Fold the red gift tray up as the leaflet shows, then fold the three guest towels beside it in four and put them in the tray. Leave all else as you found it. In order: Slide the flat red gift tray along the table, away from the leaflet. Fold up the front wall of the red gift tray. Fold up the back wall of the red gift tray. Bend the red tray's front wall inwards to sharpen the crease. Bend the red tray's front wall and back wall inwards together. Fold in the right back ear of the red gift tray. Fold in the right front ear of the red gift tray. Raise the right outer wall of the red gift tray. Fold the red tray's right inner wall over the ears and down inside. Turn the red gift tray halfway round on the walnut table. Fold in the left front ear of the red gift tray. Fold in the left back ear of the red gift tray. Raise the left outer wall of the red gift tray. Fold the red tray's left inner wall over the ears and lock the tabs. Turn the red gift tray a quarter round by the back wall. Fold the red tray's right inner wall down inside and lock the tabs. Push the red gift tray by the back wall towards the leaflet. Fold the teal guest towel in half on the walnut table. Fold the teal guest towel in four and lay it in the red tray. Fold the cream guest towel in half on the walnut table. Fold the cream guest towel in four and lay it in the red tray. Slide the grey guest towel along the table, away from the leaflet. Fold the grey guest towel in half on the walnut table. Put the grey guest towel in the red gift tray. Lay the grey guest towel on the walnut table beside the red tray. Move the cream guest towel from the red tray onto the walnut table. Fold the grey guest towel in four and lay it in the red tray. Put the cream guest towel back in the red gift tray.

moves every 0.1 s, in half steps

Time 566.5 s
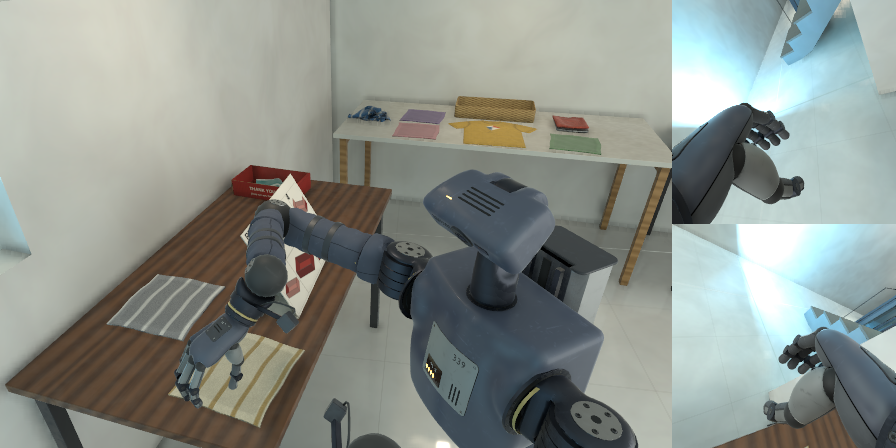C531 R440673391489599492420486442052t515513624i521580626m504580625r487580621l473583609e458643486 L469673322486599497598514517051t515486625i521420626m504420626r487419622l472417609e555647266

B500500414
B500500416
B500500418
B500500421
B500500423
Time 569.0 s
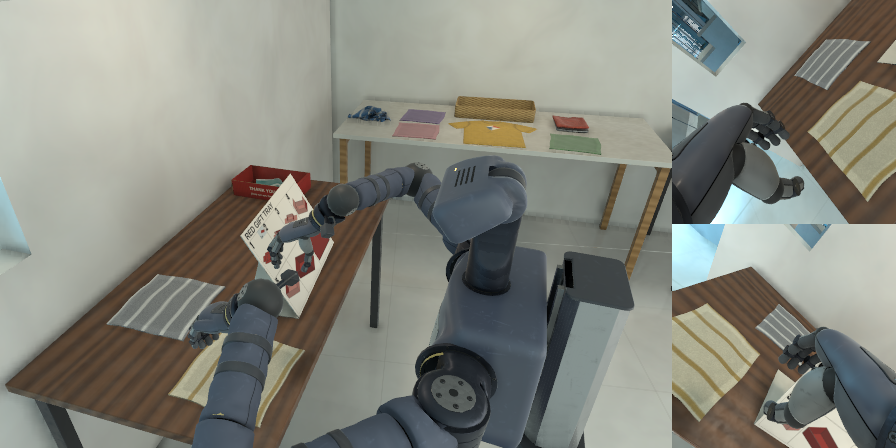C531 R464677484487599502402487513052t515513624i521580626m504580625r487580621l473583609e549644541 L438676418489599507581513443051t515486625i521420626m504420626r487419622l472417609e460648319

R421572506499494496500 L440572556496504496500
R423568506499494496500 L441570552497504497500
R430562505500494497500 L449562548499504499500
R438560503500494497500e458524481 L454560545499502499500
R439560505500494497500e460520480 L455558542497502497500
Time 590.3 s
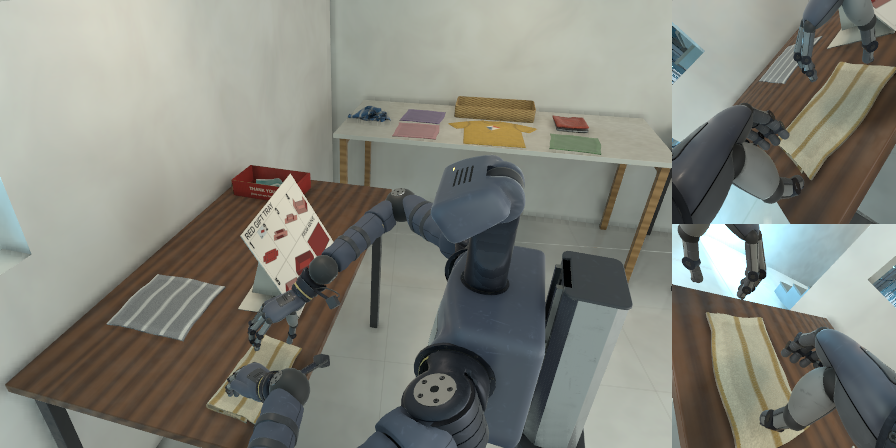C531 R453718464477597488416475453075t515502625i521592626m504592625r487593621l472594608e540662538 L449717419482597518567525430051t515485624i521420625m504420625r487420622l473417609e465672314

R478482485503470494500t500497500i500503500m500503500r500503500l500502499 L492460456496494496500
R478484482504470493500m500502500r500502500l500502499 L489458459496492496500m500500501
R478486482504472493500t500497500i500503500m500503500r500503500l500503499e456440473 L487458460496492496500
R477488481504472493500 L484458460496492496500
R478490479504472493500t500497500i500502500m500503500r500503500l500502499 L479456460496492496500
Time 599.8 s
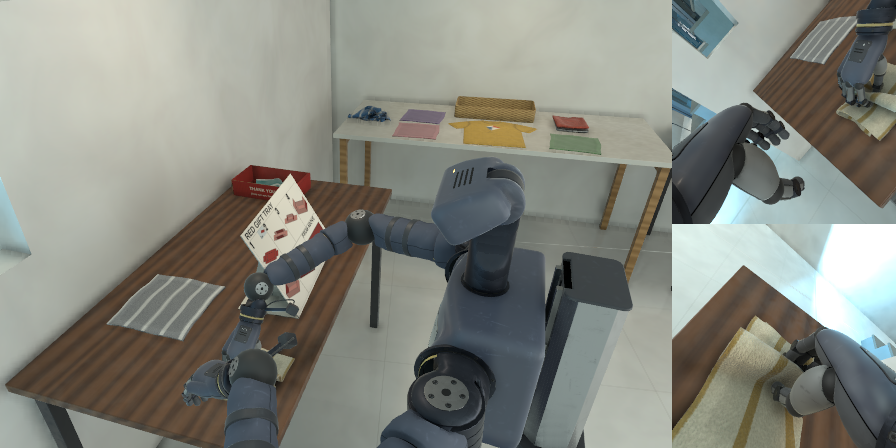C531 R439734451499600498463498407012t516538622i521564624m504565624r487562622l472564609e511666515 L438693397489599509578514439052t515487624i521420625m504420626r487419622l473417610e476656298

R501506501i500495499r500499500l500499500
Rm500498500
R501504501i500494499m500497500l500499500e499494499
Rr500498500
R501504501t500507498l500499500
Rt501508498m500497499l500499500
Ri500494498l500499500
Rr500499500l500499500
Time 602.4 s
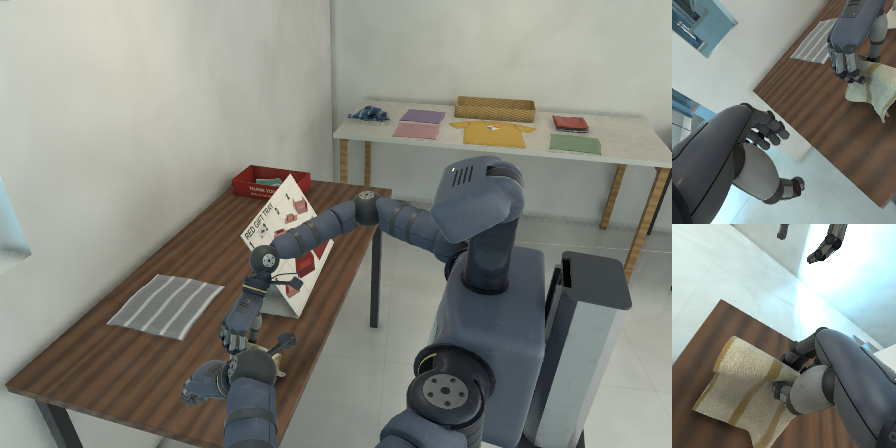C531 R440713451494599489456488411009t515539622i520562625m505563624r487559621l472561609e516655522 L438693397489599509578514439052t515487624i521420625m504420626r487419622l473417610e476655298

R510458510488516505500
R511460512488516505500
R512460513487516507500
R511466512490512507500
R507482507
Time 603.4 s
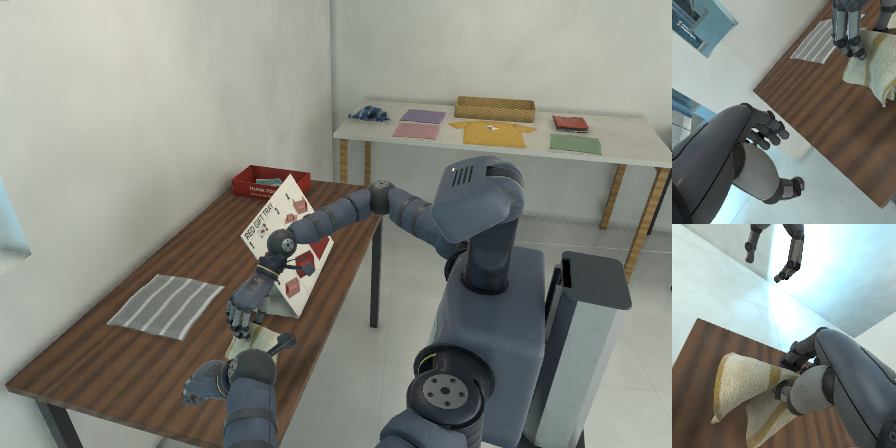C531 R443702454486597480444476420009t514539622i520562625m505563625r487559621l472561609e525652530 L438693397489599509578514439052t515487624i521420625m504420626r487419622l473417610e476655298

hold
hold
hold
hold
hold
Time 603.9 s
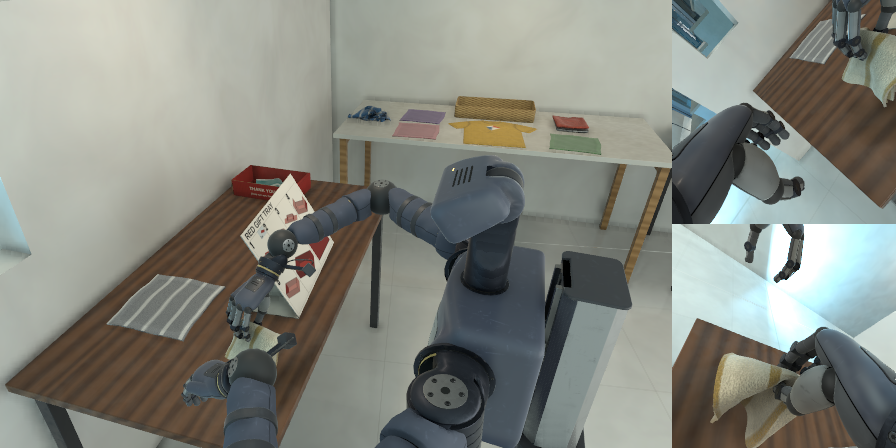C531 R443702454486597480444476421009t514539622i520562625m505563625r487559621l472561609e525652530 L438693397489599509578514439052t515487624i521420625m504420626r487419622l473417610e476655298

hold
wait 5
R507492510497512503500e514484509 L503492506
R512482519494522508500e532468520 L504484510499498499500
R517476525493528510500 L507478513
R519478523493528510500i500494498 L507480513
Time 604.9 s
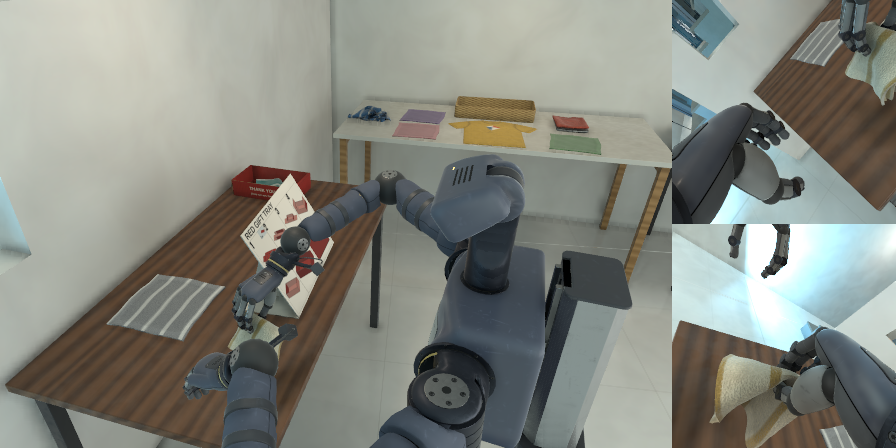C531 R445698458478595479434470431008t514539622i520562625m505563625r487559621l472561609e531646533 L439689399489599508579513440052t515487624i521420625m504420626r487419622l473417610e474654300

R517478525493528510500 L505482512500498500500
R518480522491528508500 L504482510
R519480523493526507500t503508498 L505480512
R520480525493526507500e542524521 L507480513499500499500
R519480526491528508500e543544523 L505480514499498499500
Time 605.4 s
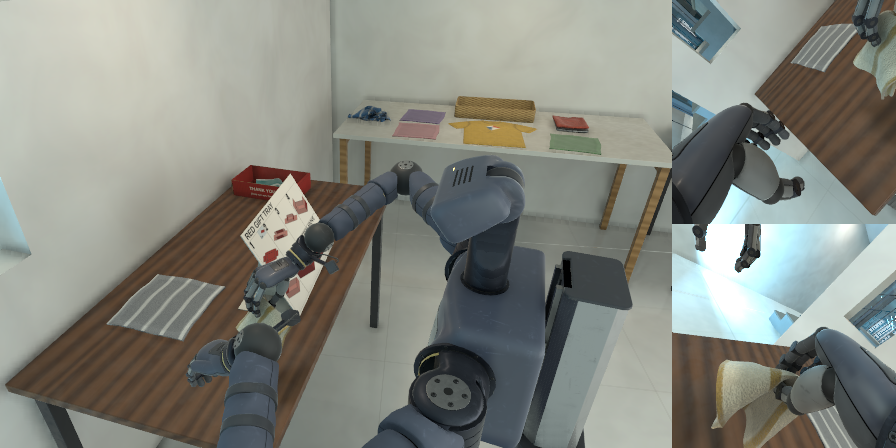C531 R450693464466592480422460452008t513539623i521561625m505563625r487559621l472561609e542641538 L440684402490599507580513441052t515487624i521420625m504420626r487419622l473417610e471652304

R517482528493530507500e542544521 L504480513
R516480529497530503500l500499500 L505482512
R516480529500530500500 L505482512
R517480528500528497500 L505480512500498500500
R519482529500528494500 L505480512499498499500
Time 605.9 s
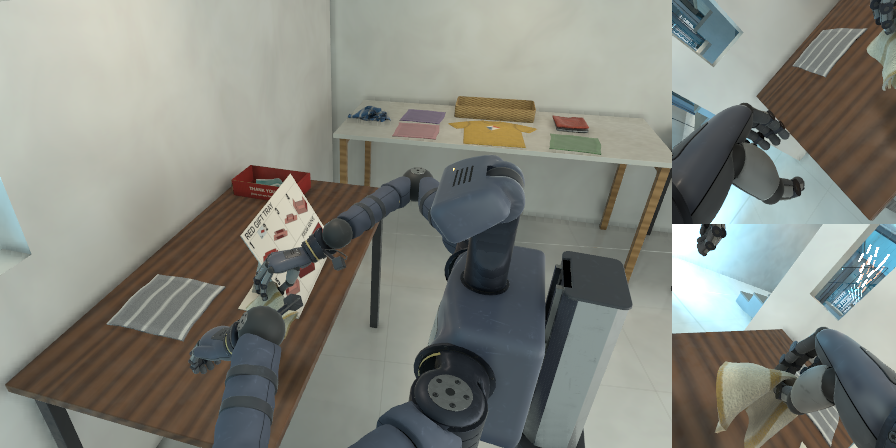C531 R454687472460591488412458475008t513539623i521561625m505563625r487559621l472560609e551648542 L441679406490599507581512442052t515487624i521420625m504420626r487419622l473417610e467650308

R519482532500528494500 L505480512
R519480532502528496500t503508497 L505482512
R519482532502530496500 L504482510500498500500
R519482532502530496500 L505482512
R519482535500528494500 L504480513
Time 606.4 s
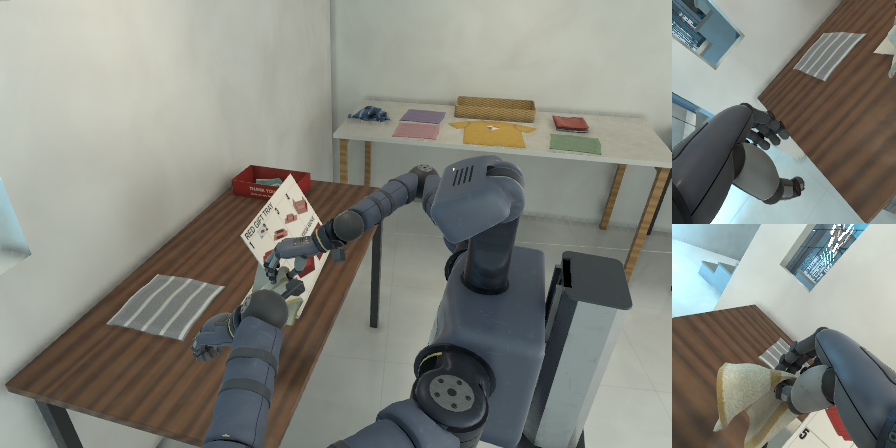C531 R459683481462593499407462500007t513540622i521561624m505563625r487559621l472560609e554647543 L443674409490599506581511443052t515487624i521420625m504420626r487419622l473417610e464648312

R519482535500528494500 L504480513499498499500
R520484536502528493500i500494499e507480499 L505480512
R519484535502526496500 L505482512
R512490522501518499500 L503488506
Rt503508497m500496499r500499500 L501496501
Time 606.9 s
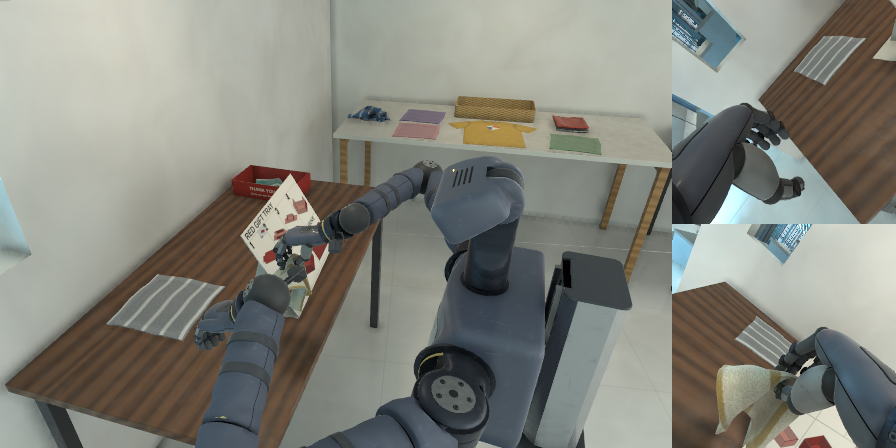C531 R464679490466594507408465519007t513540622i521560625m505563624r487559621l472560609e557643543 L444670411491599506582511443052t515487624i521420625m504420626r487419622l473417610e462645316

hold
hold
Rr500499500 B500500498
B500500494
B500500486
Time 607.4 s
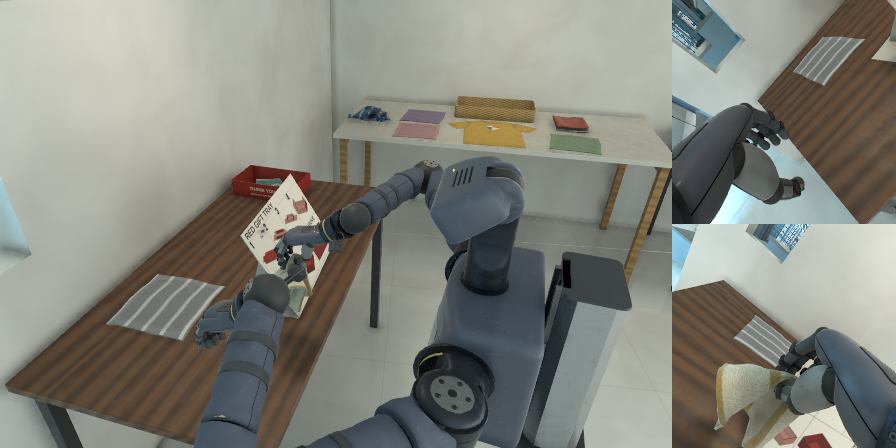C531 R464679490466594507408465520006t513540622i521560625m505562625r487558622l472560609e557643543 L444670413491599506581511443052t515487624i521420625m504420626r487419622l473417610e462646317

B500500478
R501498501 L500500503 B500500470
B500500464
R501500501 L501500501 B500500457
R501500501 B500500451
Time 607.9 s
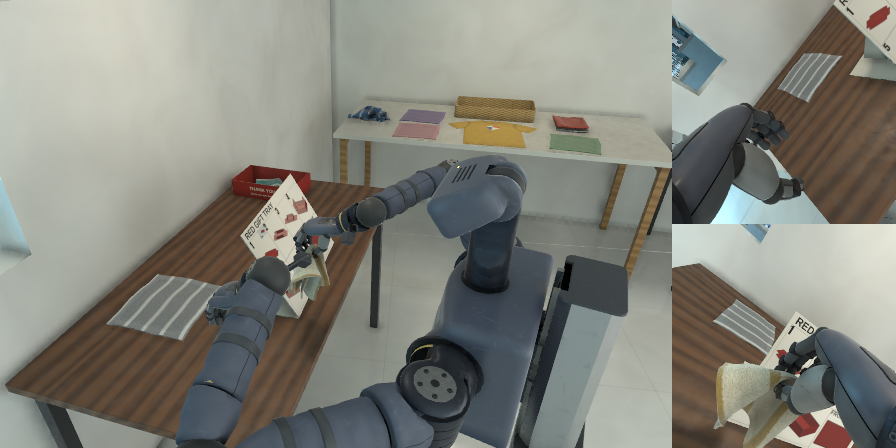C531 R477679503467594512412465531006t513540622i521560625m505562625r487558622l472560609e574643543 L446670429492599507573511433052t515487624i521420625m504420626r487419622l473417610e452646330

L501500501 B500500444
B500500439
B500500434
R503500500 L501498501 B500500429
B500500425
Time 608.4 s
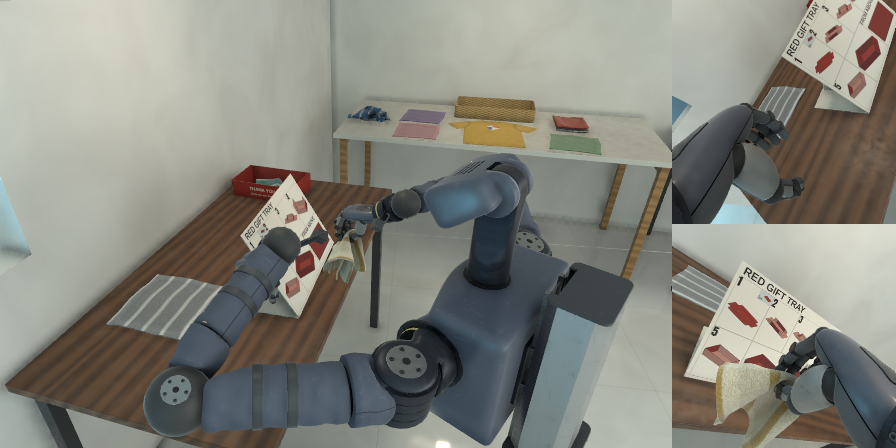C531 R504679523471594519422465552006t513540622i521560625m505562625r487558622l472560609e606643539 L456670458494599509555511417052t515487624i521420625m504420626r487419622l473417610e438645360

B500500422
B500500419
B500500417
Rt503508498 B500500416
B500500415
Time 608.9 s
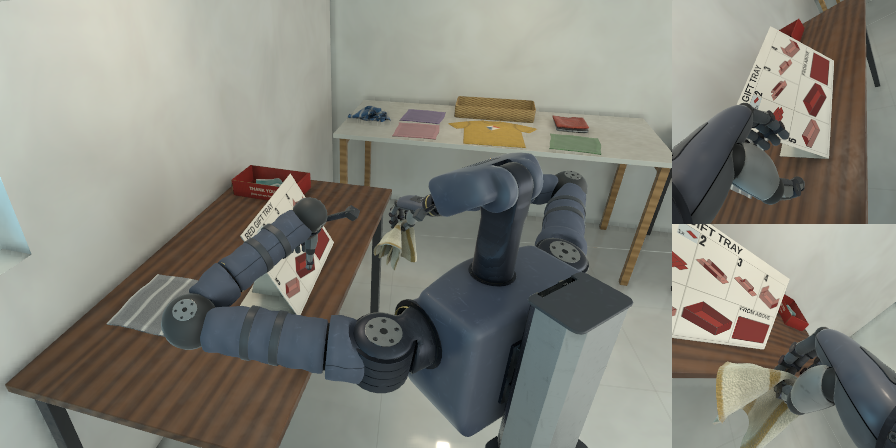C531 R543679537478594527441465573005t513540622i521560625m505562625r487558622l472560609e645643522 L477670490497599510527510404052t515487624i521420625m504420626r487419622l473417610e431645401

Rl500499500 B500500415
Rt503508497i499494498r500499500 B500500415
Rm500496499r500498500 B500500417
Rt503508497 B500500419
Ri500494498 B500500423
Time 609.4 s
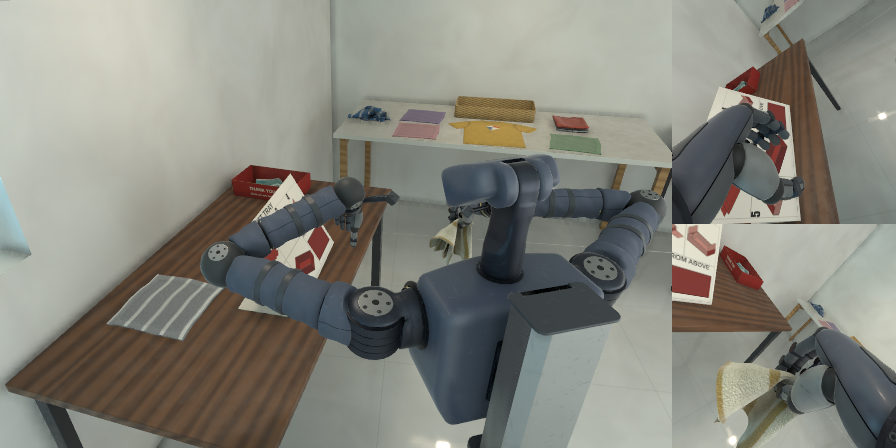C531 R585679539488594532466465587005t513541622i521560625m505561625r487557622l472559609e677643493 L508670514500599510496510401052t515487624i521420625m504420626r487419622l473417610e437645444

B500500426
B500500430
B500500434
B500500440
L499500499 B500500446
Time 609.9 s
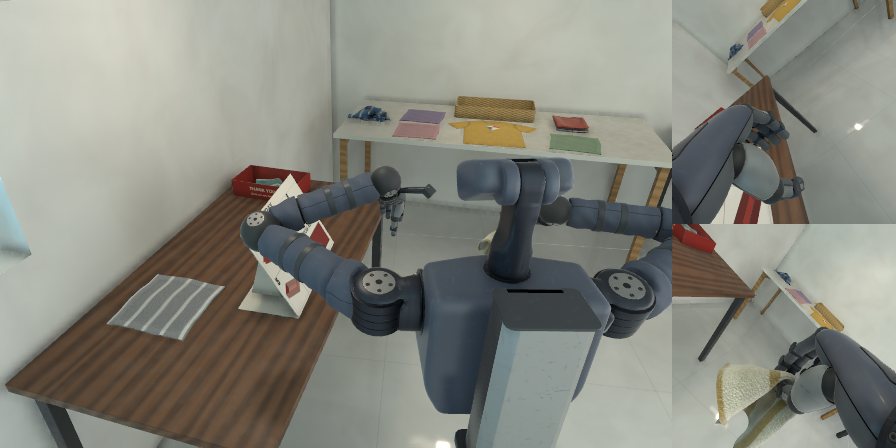C531 R618679531496594534489465593004t513541622i521559625m505561625r487557622l472559609e696643462 L537670526502599510472510405052t515487624i521420625m504420626r487419622l473417610e451645476

B500500452
B500500458
B500500465
R499500501 B500500473
L497500500 B500500480
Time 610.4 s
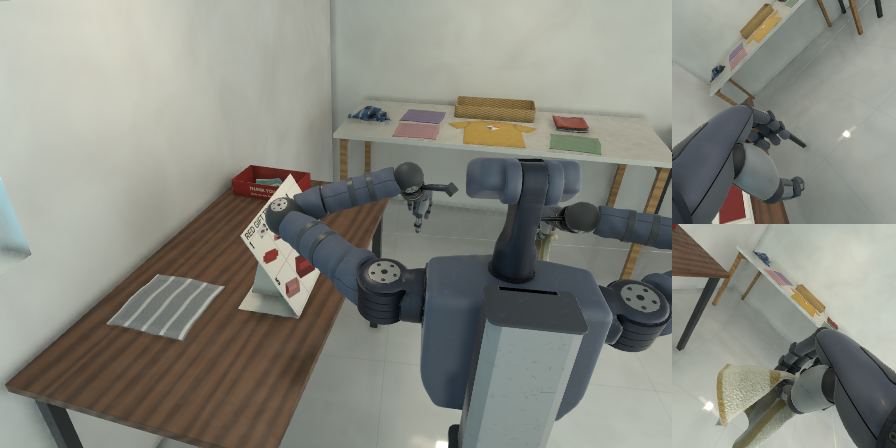C531 R634679524501594535501465594004t512541622i521559625m505561625r487556622l472559609e704643443 L554670529504599510460511409052t515487624i521420625m504420626r487419622l473417610e463645493

B500500488
R496498501 L497500500
B503500499
B507500500
R501500501 B512500500
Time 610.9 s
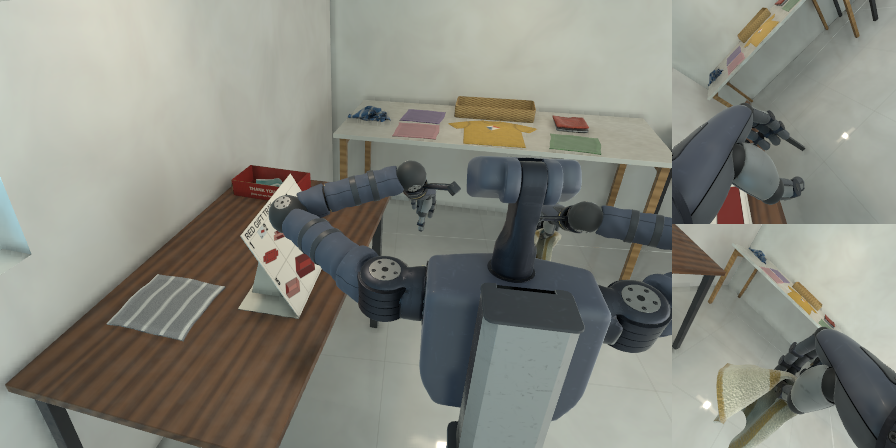C531 R636679525501594535503465594004t512541622i521559625m505561625r487556622l472559609e704643442 L556670531504599510458511410052t515487624i521420625m504420626r487419622l473417610e465646496

B518500501
B523500501
B528500500
B533500500
B538500500
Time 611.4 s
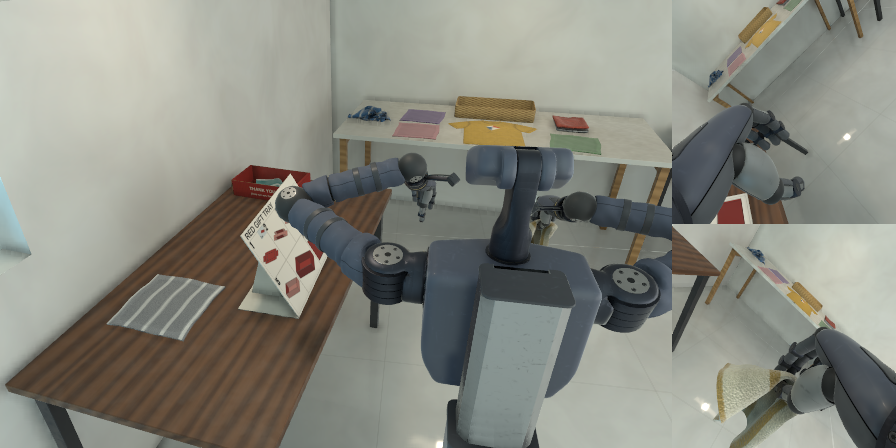C531 R639679539501594535503465594004t512541622i521559625m505561625r487556622l472559609e707643455 L559670545504599510458511410052t515487624i521420625m504420626r487419622l473417610e468646509

B542500500
B546500500
B550500500
B554500500
B558500500
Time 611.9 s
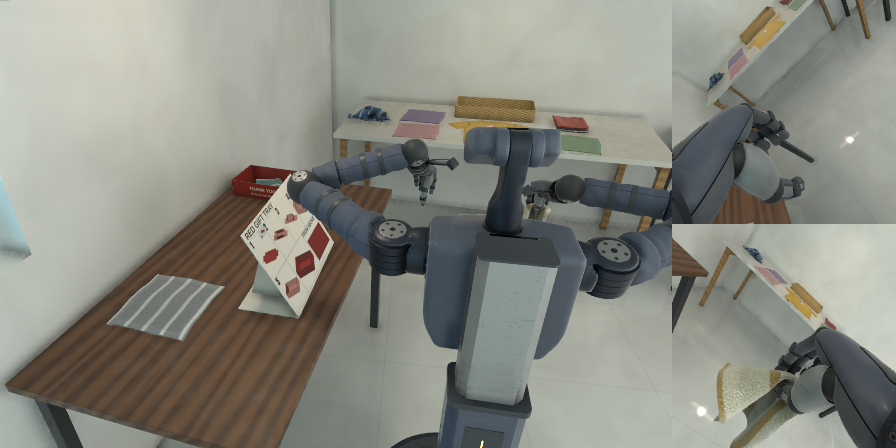C531 R644679565501594535503465594004t512541622i521559625m505561625r487556622l472559609e712643480 L564670571504599510458511410052t515487624i521420625m504420626r487419622l473417610e473646534

B561500500
B564500500
B567500500
B569500500
B571500500
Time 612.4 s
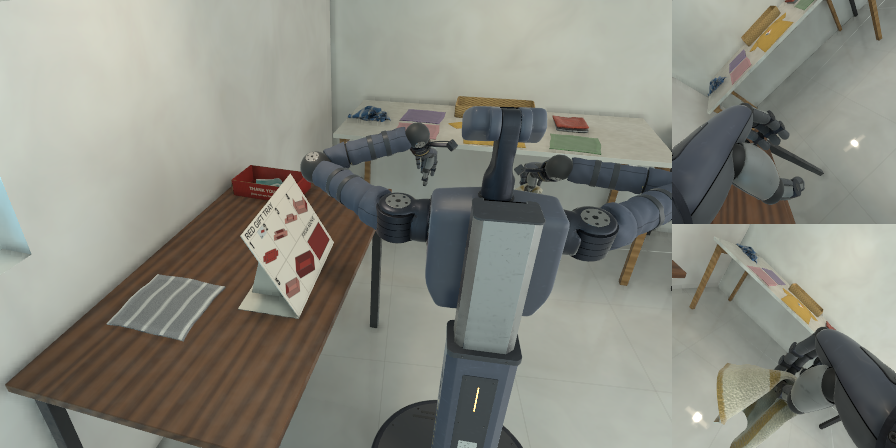C531 R651679600501594535503465594004t512541622i521559625m505561625r487556622l472559609e719643514 L571670606504599510458511410052t515487624i521420625m504420626r487419622l473417610e480646568

B573500500
B574500500
B575500500
B576500501
B576500501
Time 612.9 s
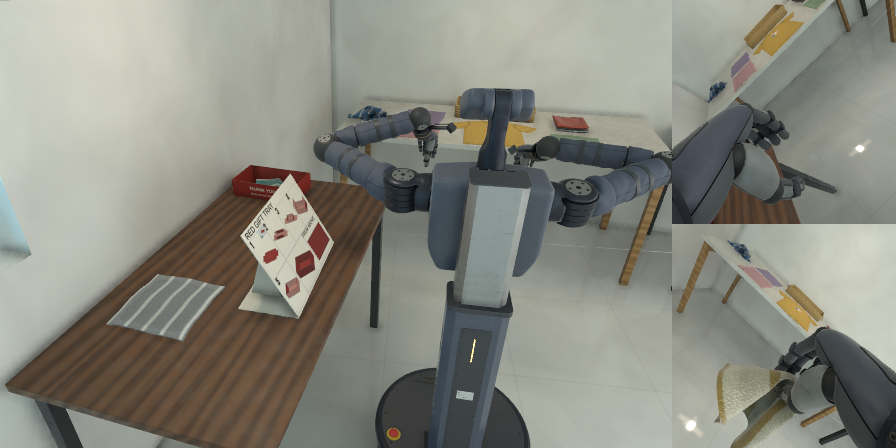C531 R659679639501594535503465594004t512541622i521559625m505561625r487556622l472559609e727643553 L579670646504599510458511410052t515487624i521420625m504420626r487419622l473417610e487646607

B575500500
B575500500
B574500500
B573500500
B571500500
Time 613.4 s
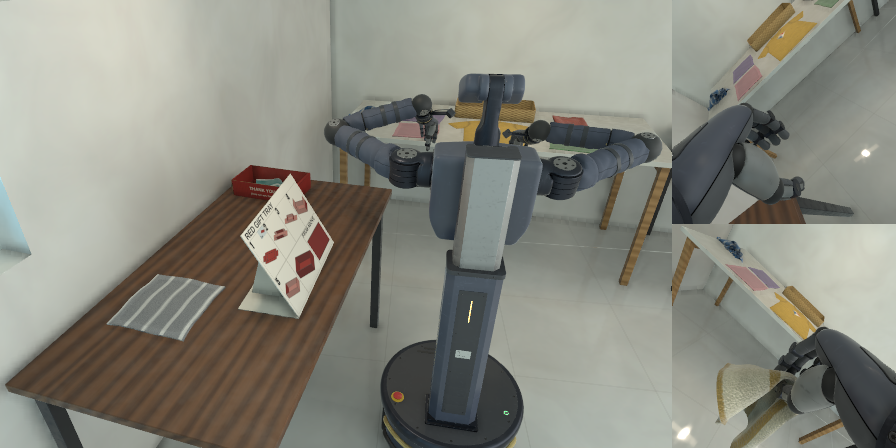C531 R667679679501594535503465594004t512541622i521559625m505561625r487556622l472559609e735643593 L587670685504599510458511410052t515487624i521420625m504420626r487419622l473417610e495646646

B569500500
B567500500
B565500500
B562500500
B558500500
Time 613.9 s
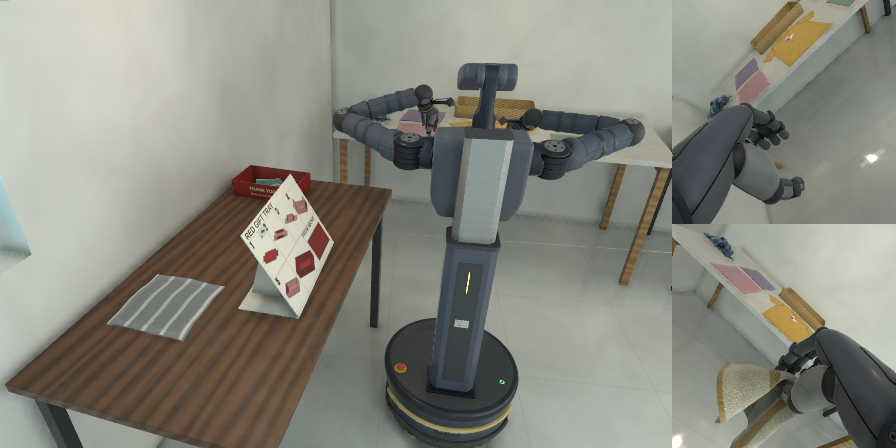C531 R674679713501594534503465594004t512541622i521559625m505561625r487556622l472559609e742643628 L594670719504599510458510410052t515487624i521420625m504420626r487419622l473417610e502646681

B554500500
B551500500
B547500500
B542500500
B538500500
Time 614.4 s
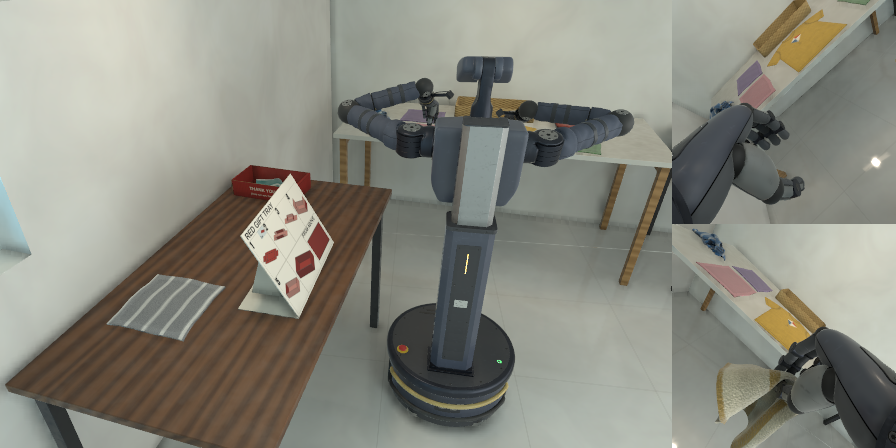C531 R679679738501594534503466594004t512541622i521559625m505561625r487556622l472559609e747643654 L599670744504599510458510410052t515487624i521420625m504420626r487419622l473417610e508646707

R499498496500500500500 L499498496 B533500500
B528500500
B523500500
B519500500
B514500500
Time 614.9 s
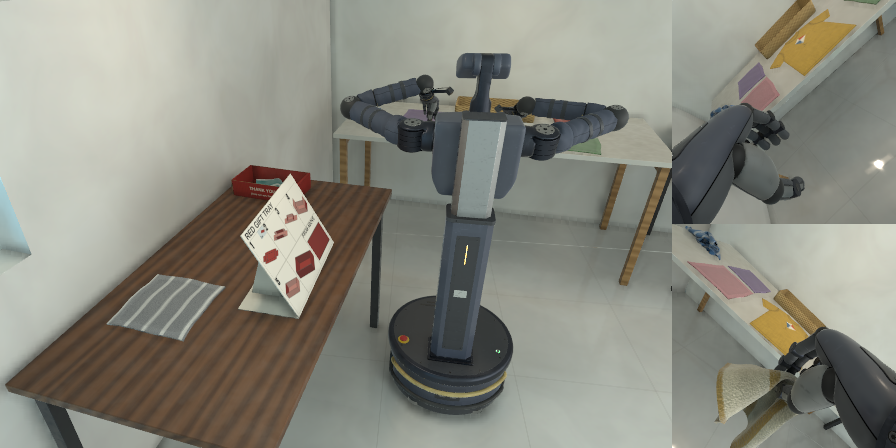C531 R681679751501594534502466594004t512541622i521559625m505561625r487556622l472559609e750643668 L601670757504599510458510410052t515487624i521420625m504420626r487419622l473417610e510646722

B508500500
B503500501
B500500504
B500500509
B500500515
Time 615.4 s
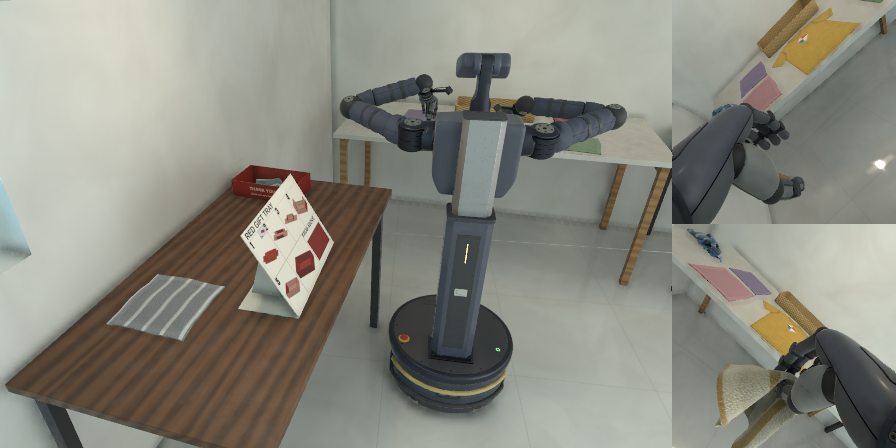C531 R680679753500594535501465594004t512541622i521559625m505561625r487556622l472559609e750643671 L599670758504599510460511409052t515487624i521420625m504420626r487419622l473417610e510646722

B500500521
B500500527
B500500533
R497500500 L497500497 B500500538
L497500500 B500500543
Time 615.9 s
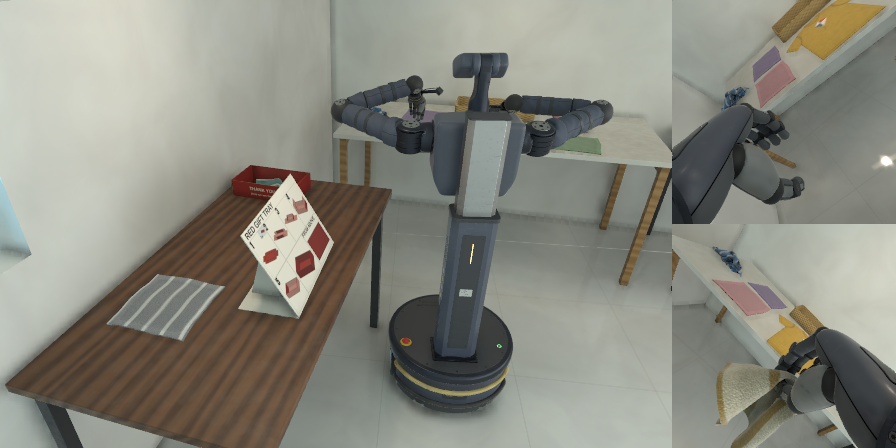C531 R665679760496594534490466593004t513541622i521559625m505561625r487556622l472559609e745643686 L585670755503599510471511405052t515487624i521420625m504420626r487419622l473417610e501646711

B500500548
B500500553
L499500499 B500500558
B500500562
B500500566
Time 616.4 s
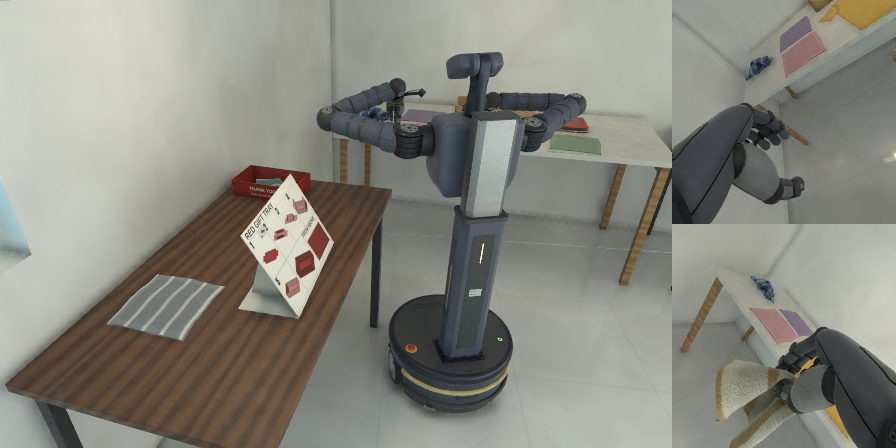C531 R637679767489594533471466589004t514541622i521559625m505561625r487556622l472559609e732643711 L559670746500599511491511401052t515487624i521420625m504420626r487419622l473417610e487646686

R497498500 B500500570
B500500574
B500500577
B500500579
B500500581
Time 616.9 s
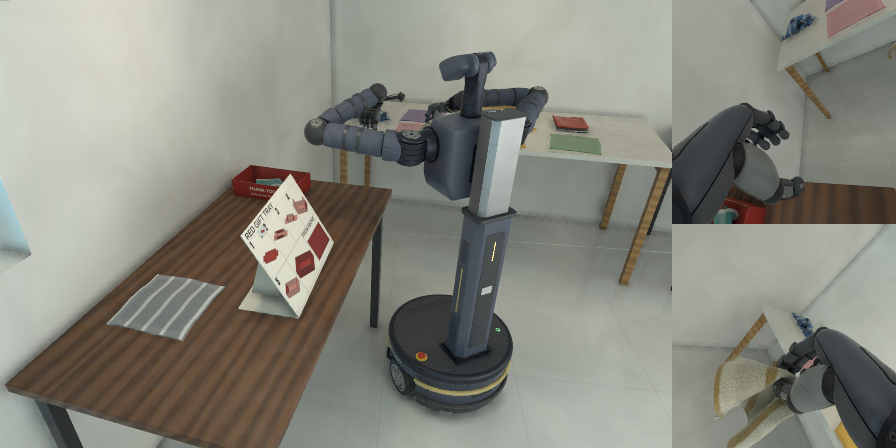C531 R598679768481594528447466577004t515541622i521559625m505561625r487556622l472559609e705643740 L530670726498599510520511403052t515487624i521420625m504420626r487419622l473417610e478646648

B500500583
L500500497500498500500 B500500585
B500500587
B500500588
B500500588
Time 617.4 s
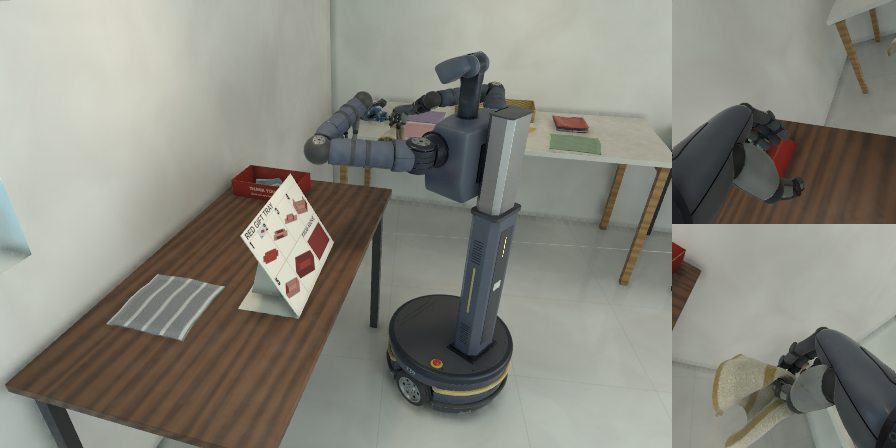C531 R556679755473594521425466557004t516541622i521559625m505560625r487556622l472559609e667643762 L505670693494599509550511414052t515487624i521420625m504420626r487419622l473417610e480646604

L500498500 B500500587
B500500586
B500500586
B500500585
B500500583
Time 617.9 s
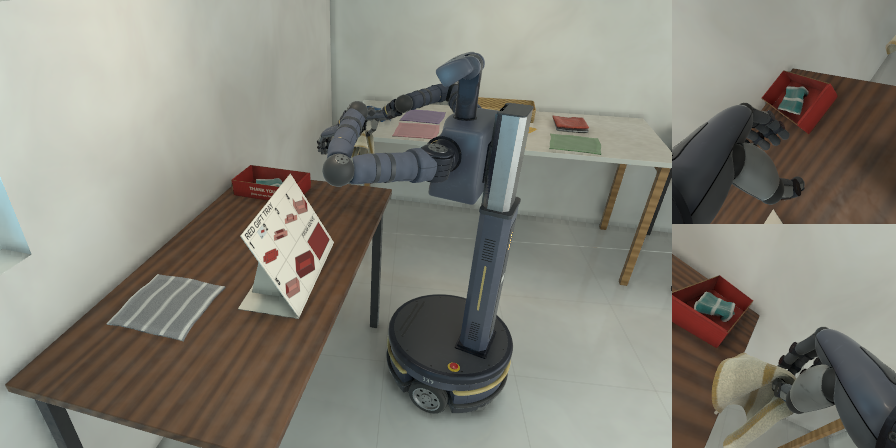C531 R521679730468594511411466530004t516541622i521559625m505560625r487556622l472559609e624643772 L492670655492599507575511434052t515487624i521420625m504420626r487419622l473417610e496646562

B500500580
B500500578
B500500575
B500500571
B500500567
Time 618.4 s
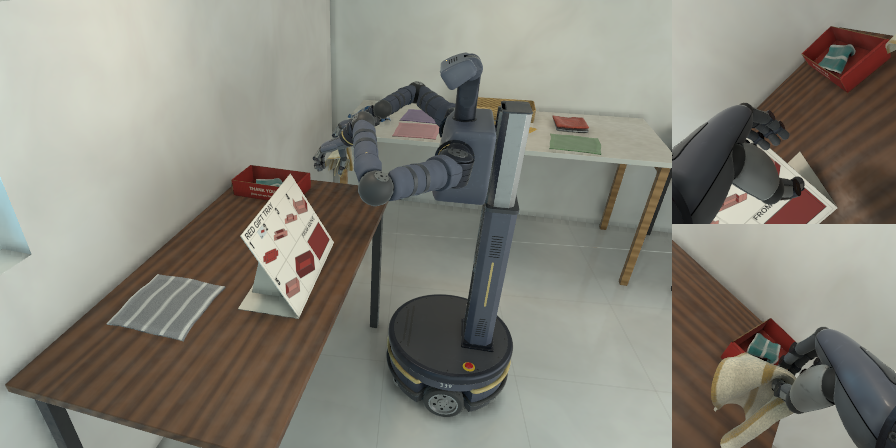C531 R497679700466594502406466504004t517541622i521559625m505560624r487556622l472559609e584643769 L490670620490599504590511458052t515487624i521420625m504420626r487419622l473417610e521646531

R501500501 L501500501 B500500564
B500500560
B500500555
B500500550
B500500545
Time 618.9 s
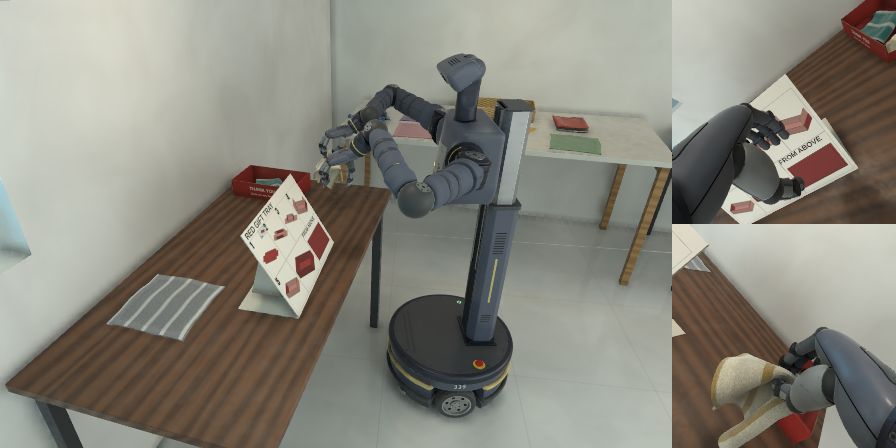C531 R486679674466594495407466484004t517541622i521559625m505560624r487556622l472559609e555643758 L496670594490599502597511477052t515487624i521420625m504420626r487419622l473417610e545646513

B500500540
B500500535
B500500529
R500498503 L500500503500502500500 B500500523
B500500517
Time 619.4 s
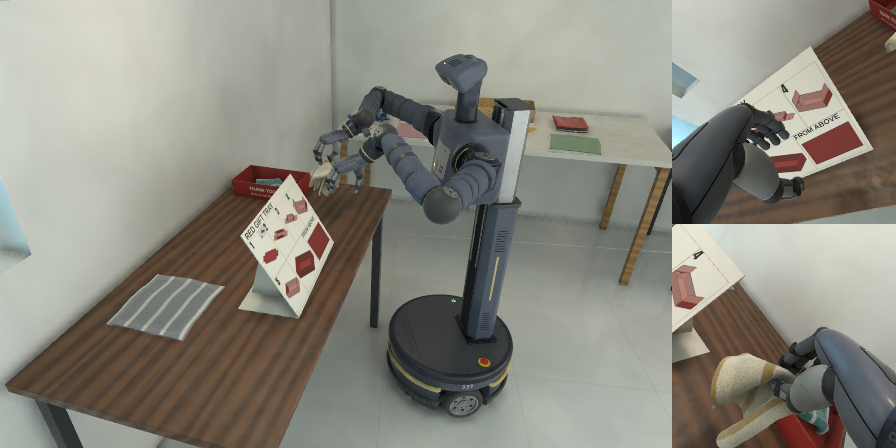C531 R482679659467594491410466474004t517541622i521559625m505560624r487556622l472559609e540643750 L501670581489599501599511488052t515487624i521420625m504420626r487419622l473417610e560646506

R501500504 B500500512
hold
hold
hold
B500500500
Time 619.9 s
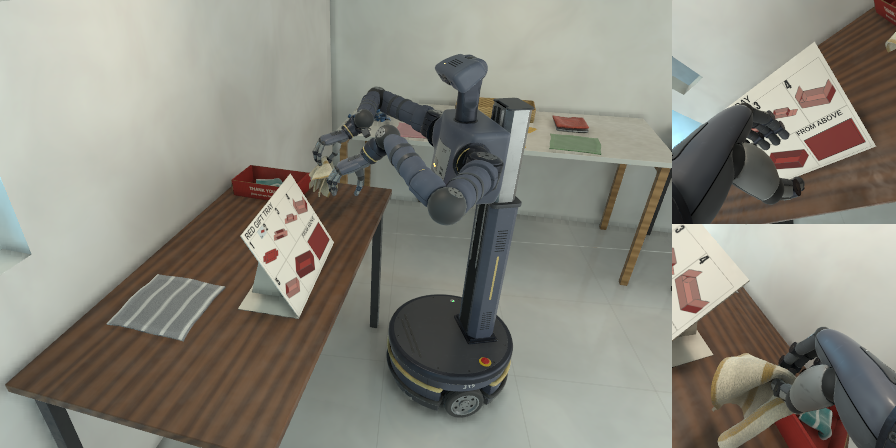C531 R482679658467594490410466473004t517541622i521559625m505560624r487556622l472559609e538643749 L502670580489599501599511489052t515487624i521420625m504420626r487419622l473417610e563646504

hold
hold
hold
R475500532498508504500
R452500563500514508500
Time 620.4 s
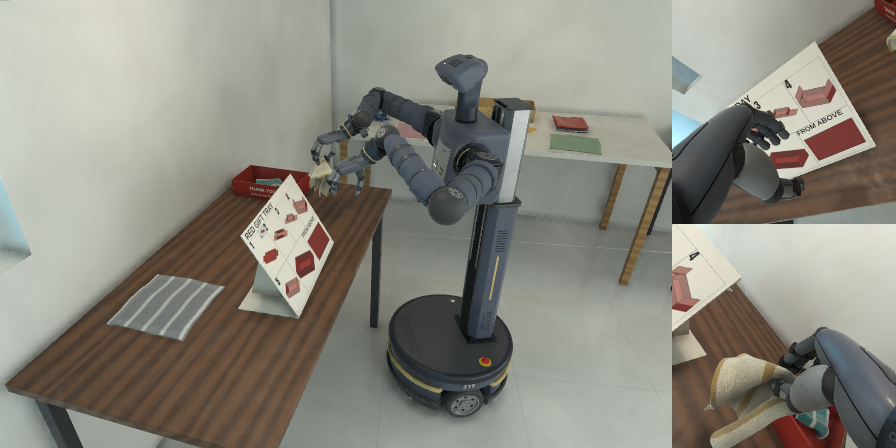C531 R478679662465593491410464476004t517541622i521559625m505560624r487556622l472559609e539644750 L502670579489599501599511489052t515487624i521420625m504420626r487419622l473417610e563646504

R442502579500518508500
R442504576498518510500
R442504570500518511500
R444504566500518511500e519506515
R445504565498518510500
